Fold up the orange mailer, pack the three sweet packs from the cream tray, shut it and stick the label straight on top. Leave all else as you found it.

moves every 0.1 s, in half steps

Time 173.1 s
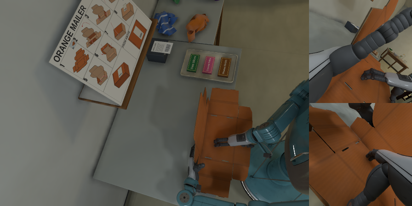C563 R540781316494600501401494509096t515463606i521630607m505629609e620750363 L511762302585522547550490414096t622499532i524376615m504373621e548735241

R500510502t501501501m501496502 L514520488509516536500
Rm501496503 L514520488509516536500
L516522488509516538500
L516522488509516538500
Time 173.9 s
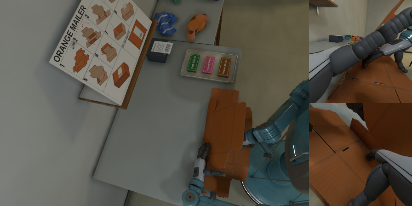C563 R540781316494600501401494509096t515464606i521630607m504630609e620750363 L516772297567564537526527407096t622499532i524376615m504372620e553738237

Rt501501501 L516528490497512538500m500501500
L512522492495508524500m500503501
Lm500505502
Rm501497502 Lm500507503
L502508498m500509504
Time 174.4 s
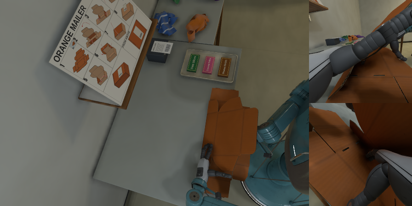C563 R540781316494600501401494508096t515464606i521630607m504630609e620750363 L517775296559573534518529406096t622499532i523376615m504371619e556740235

L484496502494498490500m500511505
Rm500498502 L462484503492496482500m500512506
L444480502490492482500i500499499m499510505
L436484498488490486500m498503502
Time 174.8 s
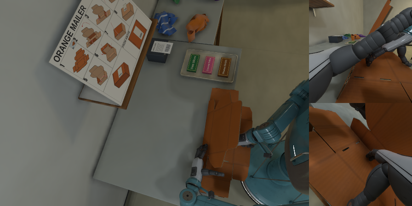C563 R540781316494600501401494508096t515464606i521630607m504630608e620750363 L510771297564568534524524406096t622499532i523379617m504382624e549736238

L434494488484488496500i500499499m499494498
L435500474482488506500m500491496
L443502452484490514500
Rm500497501 L456498433488490518500
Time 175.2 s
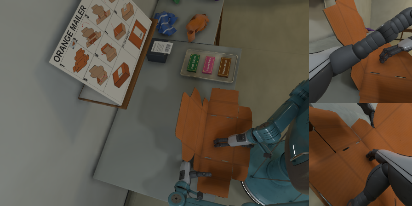C563 R540781316494600501401494508096t515464606i521630607m504631608e620750363 L497771291561573531532514406096t622499532i523381618m503375622e540728238

L470490419486488518500m501498499
L482484411481484519500
Rm500497502 L492478410479478519500e546510411
L500474414482474517500
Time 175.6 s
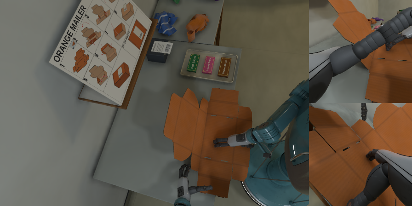C563 R540781316495600501400494508096t516464606i521630607m504631607e620750363 L492768273546584527541507409096t622499532i523381618m504373621e546730223

Rm500497503 L501482446488482510500
hold
hold
Rm500496503
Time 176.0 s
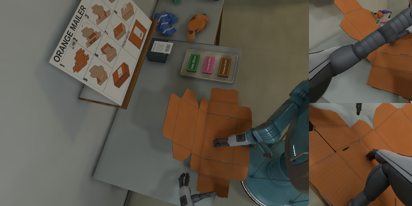C563 R540781316494600501401494508096t516464606i521630607m504631608e620750363 L492766266540588526548504413096t622499532i523381618m504373621e551730216

Ri500498503m500495504 L502500498500502500500t498505513i499506503m500520504
R506498502500498492500t499500500i500492507m500491507 L508498488500514506500t483513545i499520507m500528504
R512484500498494490500i500487510m500487510 L515494476500526512500t458516568i499523506m500528503
R516474512494490492500i500485510m500486510 L519492471500534516500t429509569
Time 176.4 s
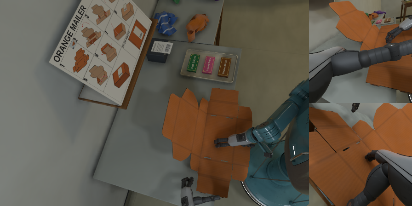C563 R541779315497600500400497506096t515464606i521623613m504627613e619749363 L494765263538590522540506408096t606511576i521400626m504399625e551729214

R515470530490488494500i500487509m500486509 L521490469500536516500t409490548i500509499m500511500
R511468550486488496500i500489507m500487508 L523490473500534516500i500509499m500512500
R508470562482490498500i500489506m500488506 L521490477498534518500i500512500m500512500
R508472566480490499500i500487504m500488504e520486579 L524490489498534518500t490490500i500513500m500512500
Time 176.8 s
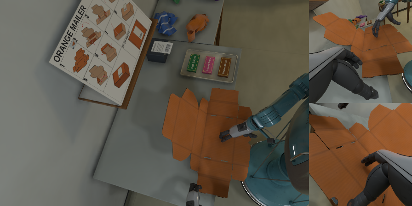C563 R544773324500600490400500498096t515464606i521608623m504609624e622749373 L498763257531594512514508401072t517502624i521414625m504415625e551727211

R510474566480490501500i500488502m500488501 L526490503498532518500t498489500i500505500m500505500
R514478558478494505500i500491501m500489501 L527492533498528518500t500488500i500505500m500505500
R521484545478498511500i500490500m500488500 L526492561497524520500t500489500
R525492531478502517500t501504503i500497501m500498501 L526490581497518520500t500498500i500503500
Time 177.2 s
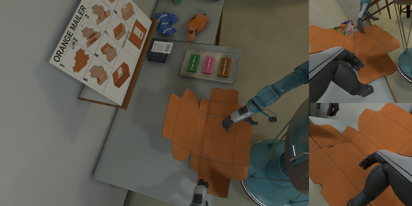C563 R547768336497597475400495493096t515463606i521594626m504595625e631744389 L503761263519598505492507401051t515489624i521423625m504422625e553728211

R525498521479506521500t501515510i500488501m500495500 L524492589498514518500t501487499i500510499m500506499
R526502511481508521500t500503504i500498500m500496500 L522492591498512516500t500497500i500499500m499500500
R526502505483508522500t500506505i500500499 L522494589498512516500t500492499i500503499m500502499
R526504501483508522500t500504503i500501499m500496500 L520498587498510514500t499502500i500495500m500497500
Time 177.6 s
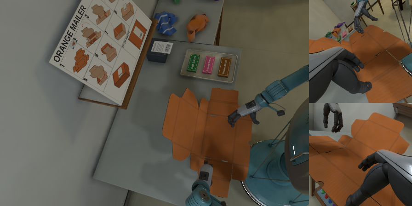C563 R552767338481590462402479500096t515471613i521588626m504589625e648740393 L507760282506600501481502402041t516482624i521426625m504425625e551731218

R526506499483510524500t500505503 L518506583500508512500
R526510497485510524500t500504502 L512516576500506508500m500498501
R526508497485510524500t500508504 L506524572
R526508497483510524500t500510506 L504530568500500502500
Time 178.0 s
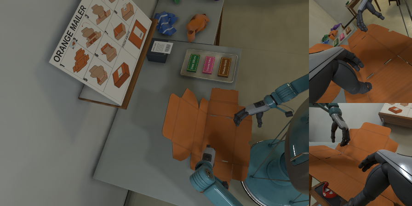C563 R557768338463581454407464510094t515478618i521587625m504587626e663735388 L510763298501600500477500403045t515483624i521423625m504423625e549734229

R526508495483510522500 L502534566
R526508495485510522500t500506503 L502536564
R524508495485508522500t500509503 L500536558
R516506496490506516500t500513502 L501522538
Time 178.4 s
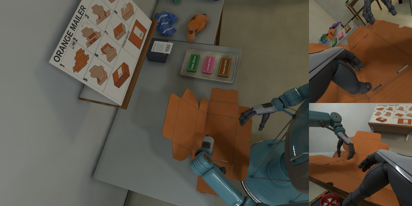C563 R562770336448568448415451521084t515488623i521587625m504587626e673732379 L510770312500600500477500403045t515483624i521423625m504423625e548735239

hold
Rt500510500
Rt500507500i500498500m500499500
Rt501517501i500487499m500493499
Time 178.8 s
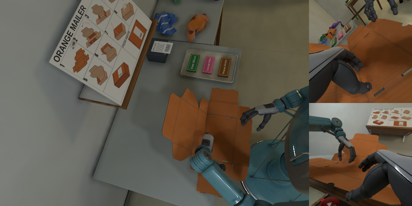C563 R562770336445565448417449523070t515502625i521587625m504587626e674731377 L510771314500600500477500403045t515483624i521423625m504423625e549735240

Rt502532498i499478498m500488498
R502518500500502504500t500499499i500504500m500502500 L498508500
R504548502498506512500t499491499 L498522500
R492558506498508516500t499485500 L498530500
